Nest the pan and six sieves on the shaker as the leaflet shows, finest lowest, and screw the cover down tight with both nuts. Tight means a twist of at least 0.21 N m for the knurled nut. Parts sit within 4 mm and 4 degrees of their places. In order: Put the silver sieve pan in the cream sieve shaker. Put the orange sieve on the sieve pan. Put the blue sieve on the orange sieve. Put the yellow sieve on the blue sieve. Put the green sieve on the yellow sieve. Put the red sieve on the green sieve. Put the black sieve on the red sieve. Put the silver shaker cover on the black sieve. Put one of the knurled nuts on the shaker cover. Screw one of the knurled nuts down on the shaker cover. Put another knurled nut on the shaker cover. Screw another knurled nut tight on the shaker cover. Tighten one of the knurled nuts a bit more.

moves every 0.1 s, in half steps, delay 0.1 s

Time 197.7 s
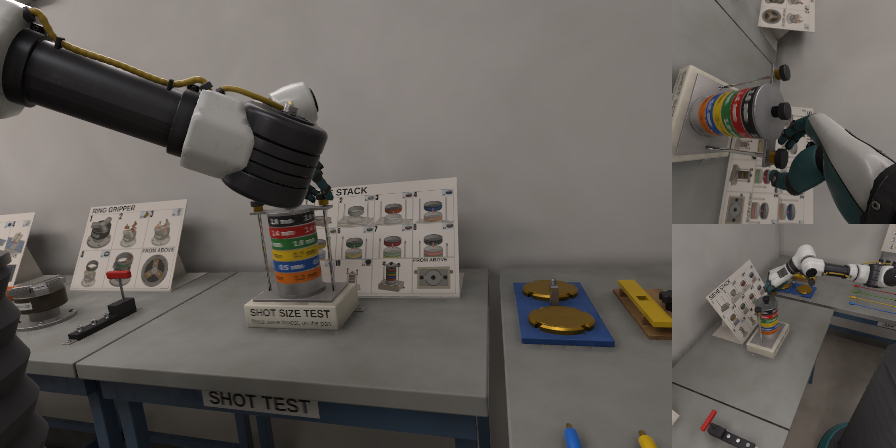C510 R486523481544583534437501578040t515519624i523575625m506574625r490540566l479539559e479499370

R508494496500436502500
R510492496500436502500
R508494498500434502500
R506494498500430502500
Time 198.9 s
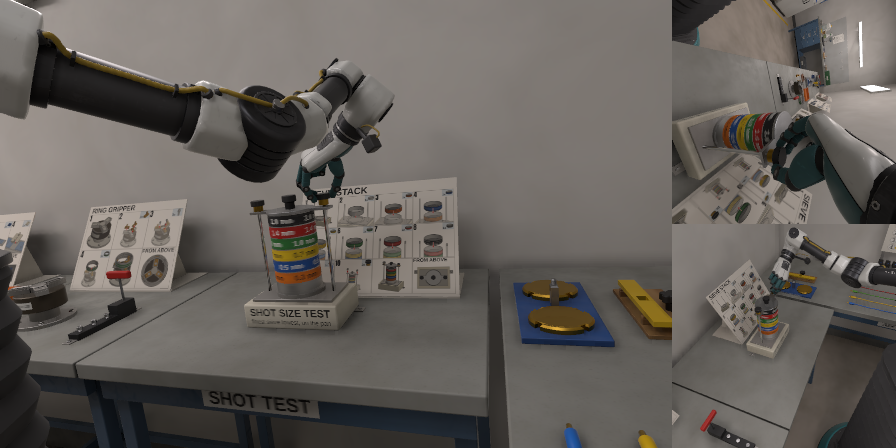C510 R488523481497583556400500495023t515528624i523567625m506565624r490540564l479539557e472492394

R490496498500564500500i498485495r500500497l501501498
R490496500500568500500r500500497l500500498
R490498500500570500500t504530488r500500497l500500498
R490498502500568500500
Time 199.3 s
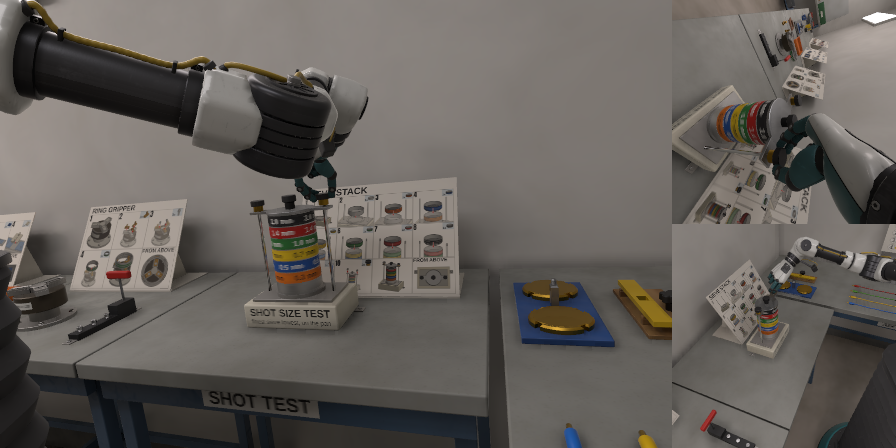C510 R487523481522583551408500539022t513528624i523566625m507565624r490540560l479539554e481492374

R490498502502566500500t505530488i499486496r500501497l500501498
R490498504502564500500
R490498504502566500500
R492496506500572498500t507531488i498487496m499488495r500501499l500501499
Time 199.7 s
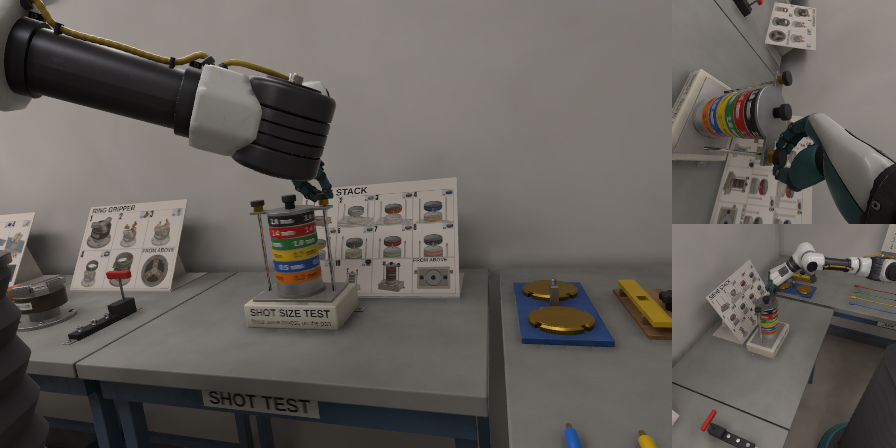C510 R487523481542583536435500576022t513528624i524565625m507565624r490541557l479540552e483493368

R494496506500576498500
R494496506500578498500
R496498508500584498500r499501499l500501499
R498498508500588498500
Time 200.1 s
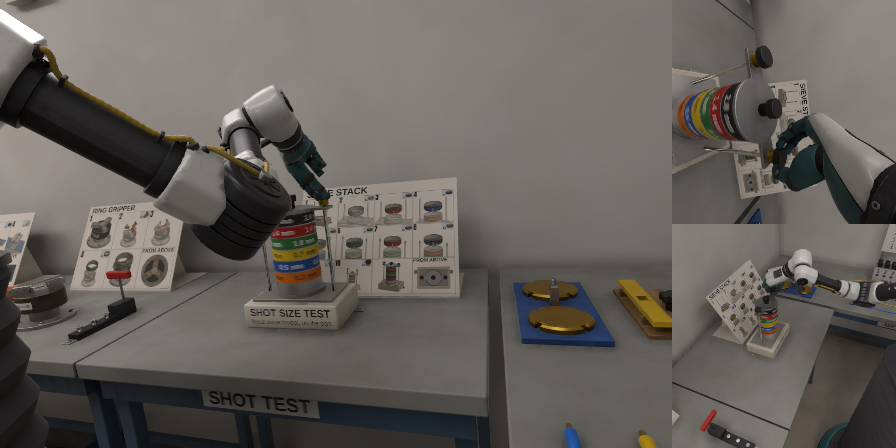C510 R487523482555583510482499598022t514528624i524566625m506565624r490542556l478541551e466514380

R498498508498590498500
R500498508498592498500
R500498508498592498500
R502498506498588498500
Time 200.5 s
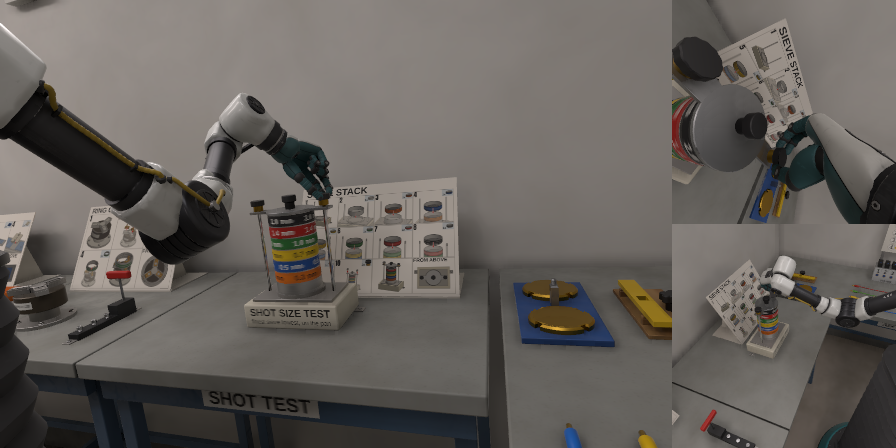C510 R487523482549583475545500589022t514528624i524566625m506565624r490542556l478542551e441519402

R502498504498580498500
R500496502500566498500
R498496500500538498500
hold
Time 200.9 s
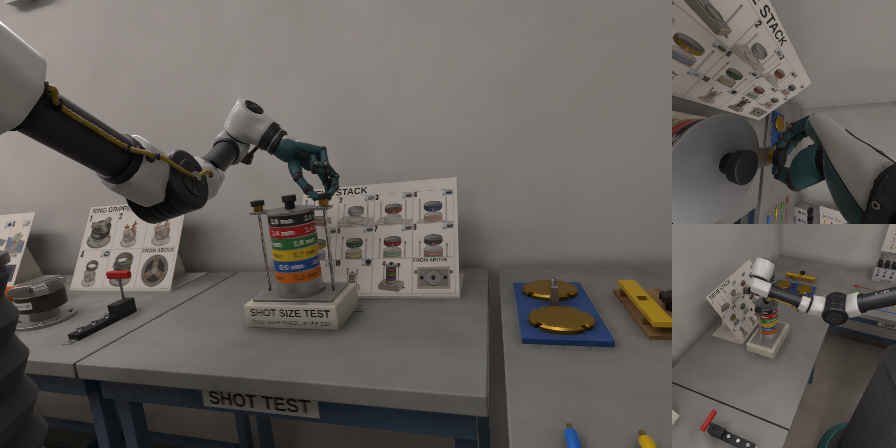C510 R487523483531583454583500556022t514528624i524566625m506565624r490542556l478542551e431507417

R496496498
hold
Rt504521493i498491497m500492497
R496496498500498500500t501505499i500498500m500498500
R496496498500488500500t500498500i500501500m500501500
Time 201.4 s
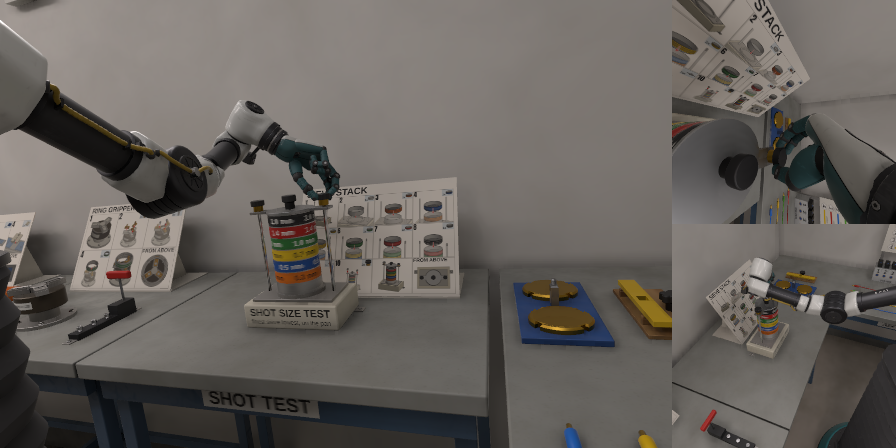C510 R487523483530583453584500554022t514528624i524566625m506565624r490542556l478542551e430505419

R494498496500464500500t500496500i500503500m500503500
R492498494500442500500t500493500i500506500m500506500r500500501l500500501
R492496490500424500500t501491500i500508500m500509500r500500503l500498504
R497494488500414500500t501495500i500504500m500506500r500499503l500499503
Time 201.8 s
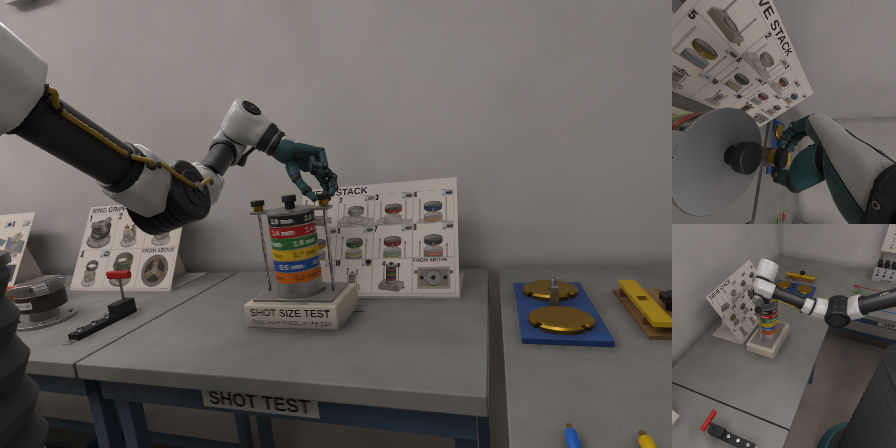C510 R486523483540583461569500572031t514524624i524570625m506569625r490542556l478542551e432513412

R497494488500412500500m500502500r500498506l501499504
R499494488502412500500t500501500r500499504
R499496488502412500500r500500504l501498504
R499496488500418500500r500501503
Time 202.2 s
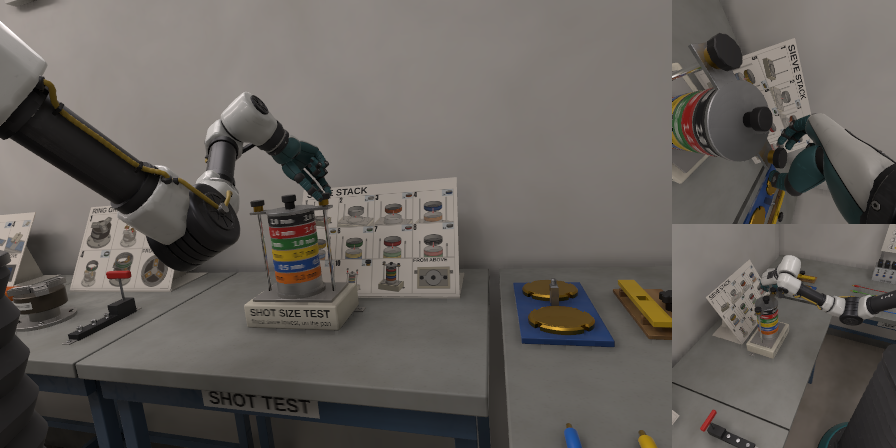C510 R487523482556583493513500599041t515519624i524574625m506575625r490540562l478540556e449521394

R498496490500422502500r500500502l501499503
R500494492500424504500r500500502
R502494492500426504500l500500501
R502494492500432504500r500499501
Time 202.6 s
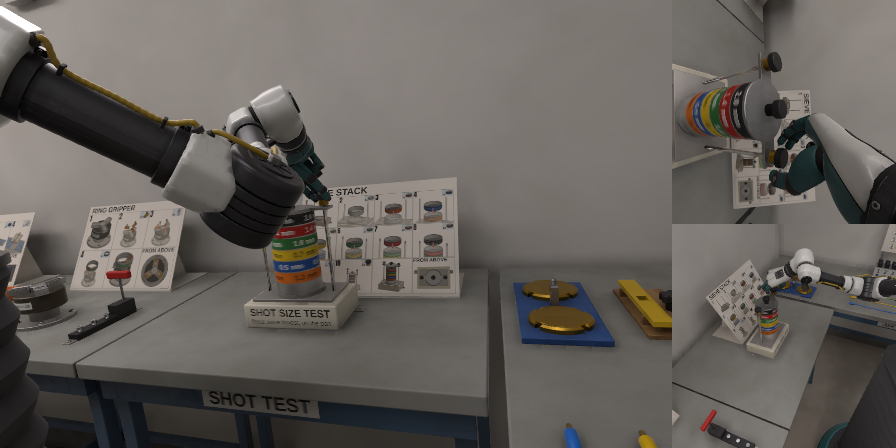C510 R487523481551582524456501590040t515519624i524574625m506574625r490541565l479539559e474507374

R504494494500436502500
R508494496500438502500
R510494498502436502500
R510494498502432502500
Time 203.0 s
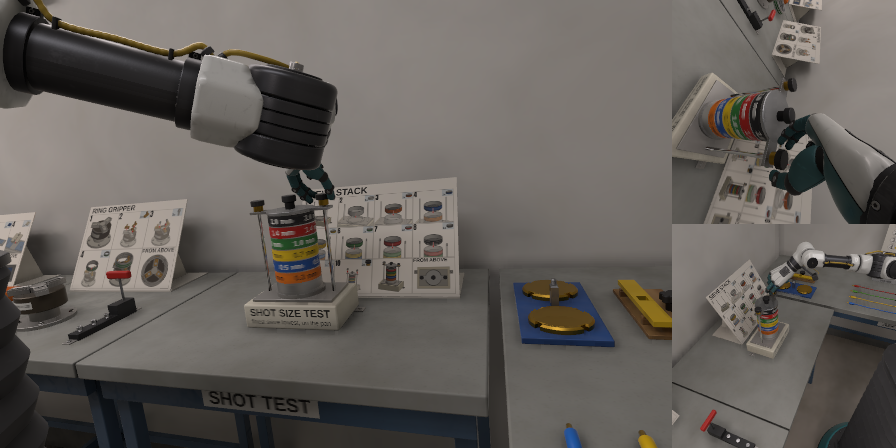C510 R487523481534583544420501560040t515519624i524574625m506574625r490540566l478539559e484489368

R506494498500432502500
R504494498500432502500t500508500i500492500m500492500
R502496498500436500500t500512500i500489500m500489500
R502498498498442500500t500508500i500492500m500492500
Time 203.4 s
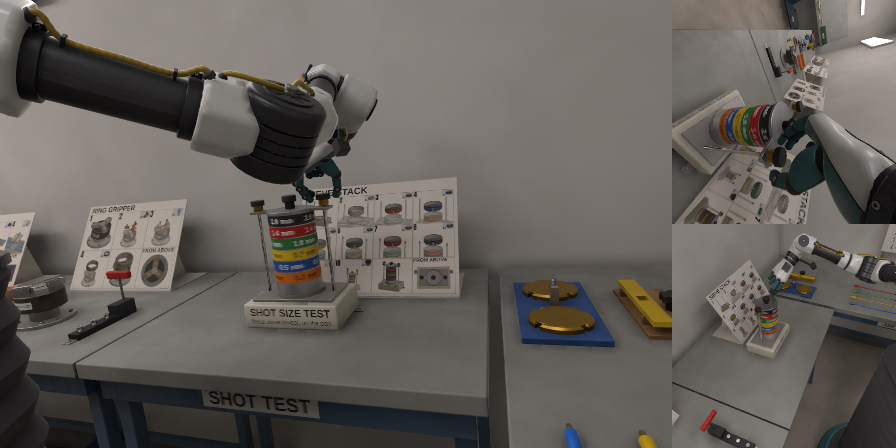C510 R488522481509583556401500515036t515521624i524572625m506572625r490540566l478539559e478493381

R498498498498460500500t501505498i499498499m500499499r500500499
R496498498498480500500t501515495i498493497m500495497r500500497l501501498
R498498496498510498500t502527490i498489496m500491495
R494498496498538498500t502528489i499487496m500489495r500500497l501501497
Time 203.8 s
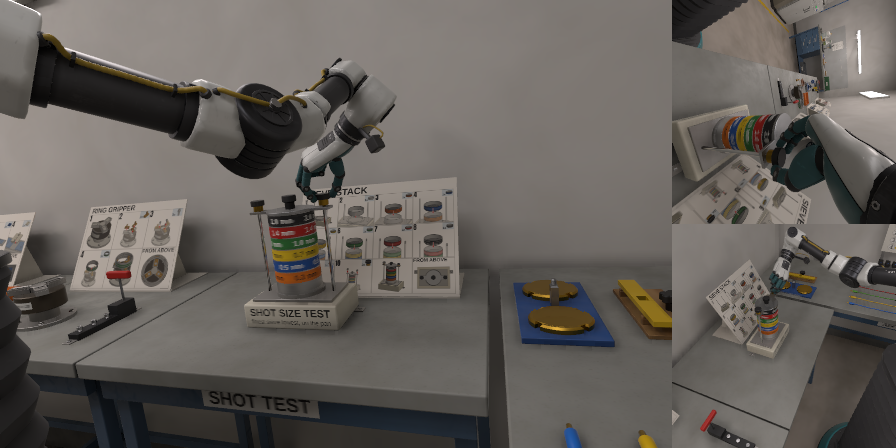C510 R488523481491582556401499485024t516527624i523567625m506566624r490540565l479539559e471491397

R492496494498554498500t502528490i499485496m499488496r500500497
R490496496500562500500l500500498
R490498498500568500500i498486496r500500497l500500498
R490498498500570500500l500500498
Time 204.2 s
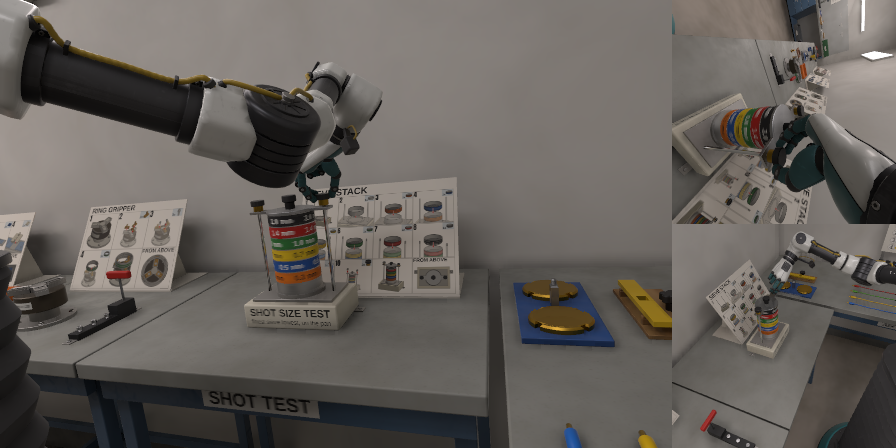C510 R488523481511583555402500519022t514528624i524566625m506565624r490540561l479540556e479493380

R490498500500568500500t505529489i498487496r500501497l500501498
R490498502500566500500
R490498504500566500500r500501498l500501498
R490498504502566500500
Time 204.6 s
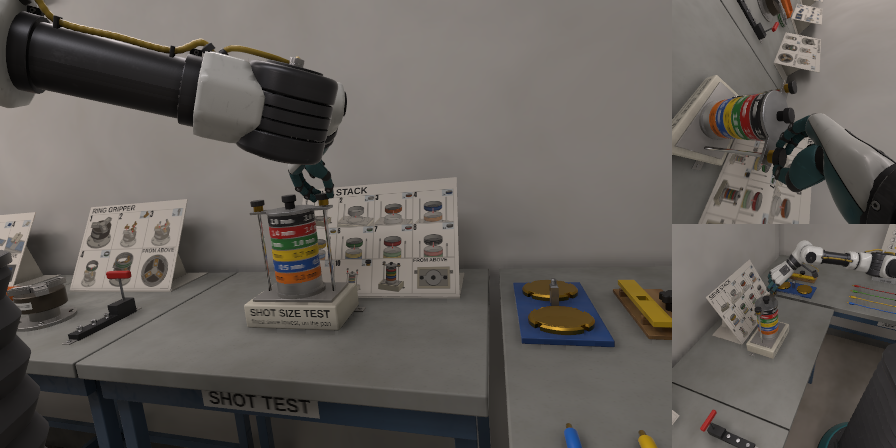C510 R487523481535583543422500562022t513528624i524566625m505565624r490541558l478541553e484489368

R492498504502570498500
R494498506500576498500r500501499l500501499
R494498508500578498500
R496498508500582498500
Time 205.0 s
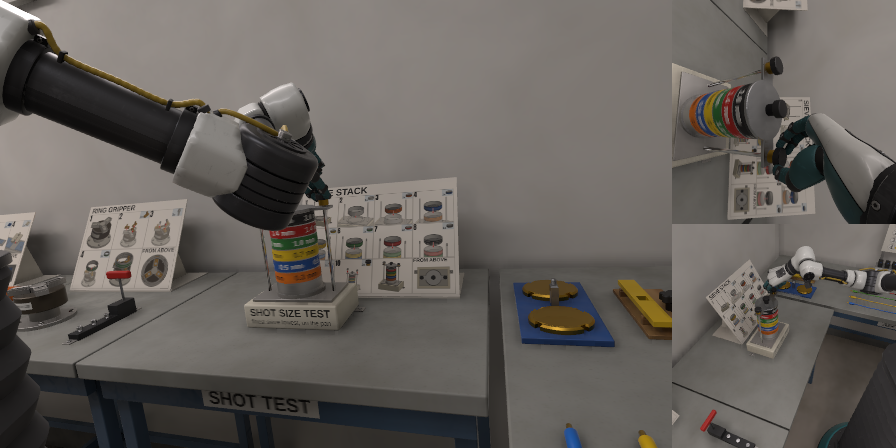C510 R487523482551583523460499592022t513528624i524566625m505565624r490541557l478541552e473508374

R498498508498586498500t506529489r499502499
R498498508498592500500
R500498508498592500500
R500500508498590498500
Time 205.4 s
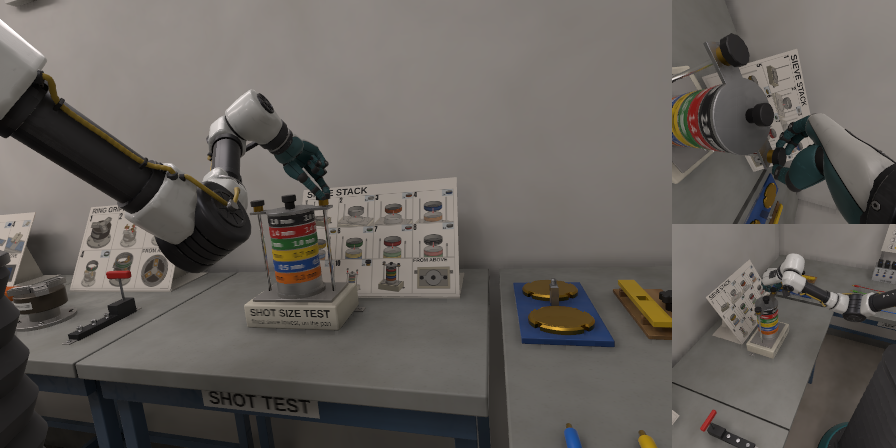C510 R487523482554584490519499598022t514528624i524566625m505565624r490543556l478542551e447520395

R500498506498588498500
R502498504498582498500
R502498504498570498500t504522493i498490498m500492497
R498498502498540498500t501508498i499497499m500497499
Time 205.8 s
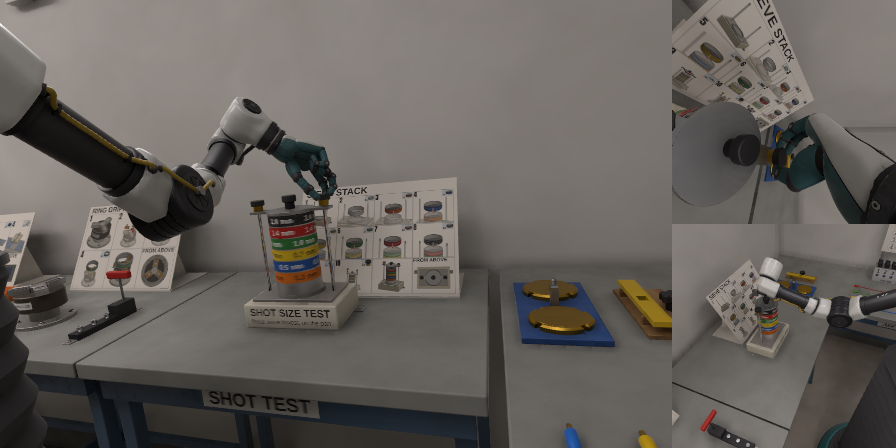C510 R487523482538584460572500569022t514528624i524566625m505564624r489543556l478542551e432511414

R496498498498508498500t500499500i500501500m500501500
R494498496500474498500t500497500i501503500m500503500
R492496494500446500500t501496500i501505500m500505500
R490496490500426500500t501492500i500508500m500509500r500498504l501498503
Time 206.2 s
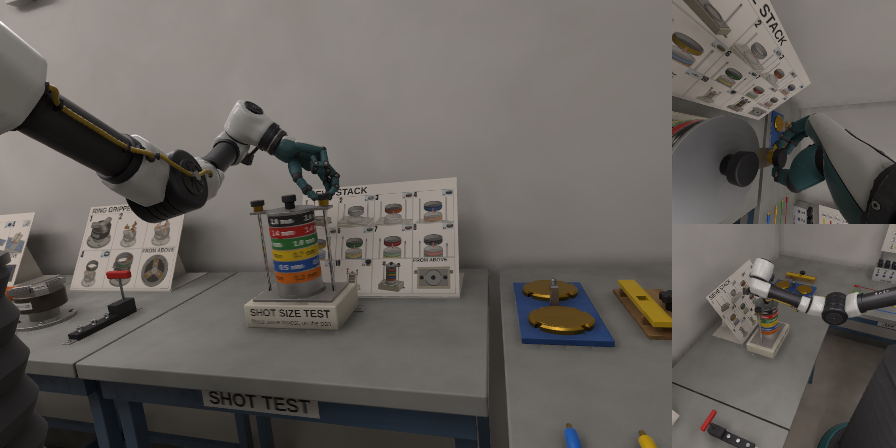C510 R487523483535583456579500562027t513525624i524567625m505566624r489543556l478542551e431508416

R495494488500416500500t501494500i500505500m501507501r500499503l500499503
R495494488500412500500t501497500m501504501r500498507l500499504
R497494488500412500500r500499504
R499496488500414500500i499500500r500500504l501498504
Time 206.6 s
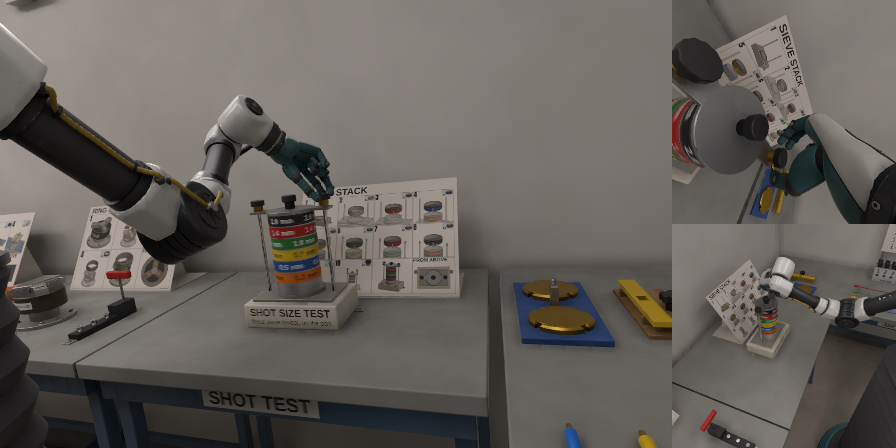C510 R487523482553583482532500595040t515519624i524574625m506575625r490542560l478541554e442520400

R498496490500416502500r500500502
R498494490500420502500r500500502l501499503
R500494490500422502500r500500502
R502496490500426504500r500500502
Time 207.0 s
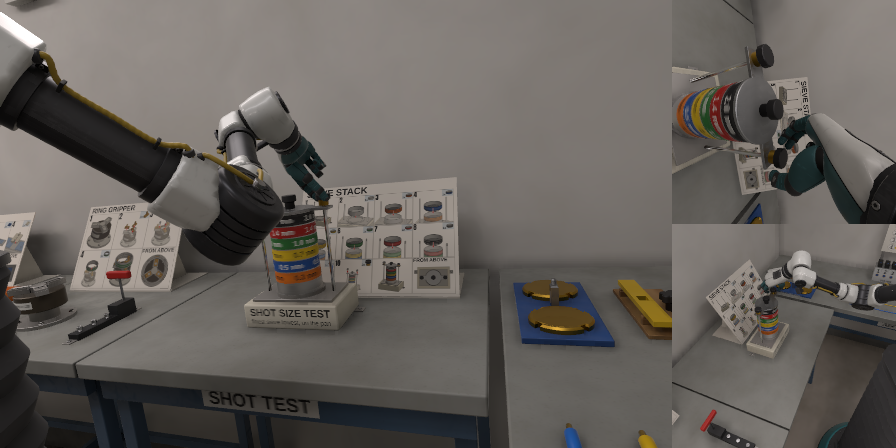C510 R487523482555582515472501596040t515519624i523574625m506575625r490541564l478539558e466514379

R502494492500432504500r500499501
R504494494502436504500
R508494498502438502500
R512494499500438502500
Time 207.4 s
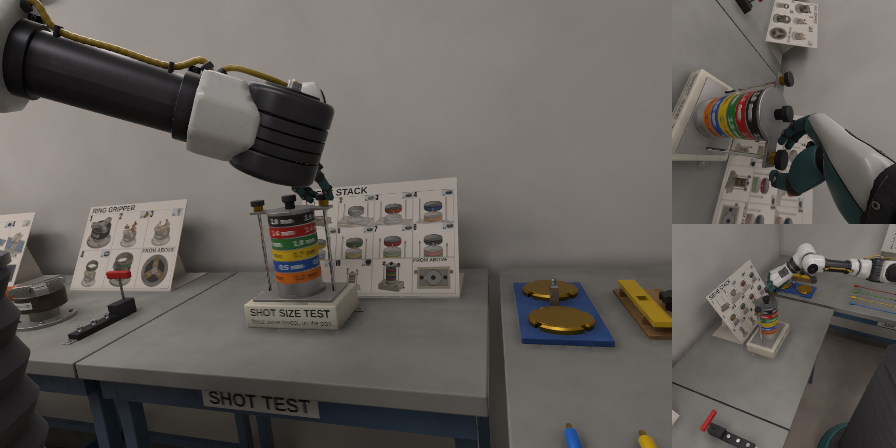C510 R486523481539583540428501570040t515519624i523574625m506575625r490540566l479539559e483492367

R510494498500434502500
R508494498500430502500
R506494498502430502500t500506500i500495500m500494500
R502496498500436500500t500512500i500489500m500488500
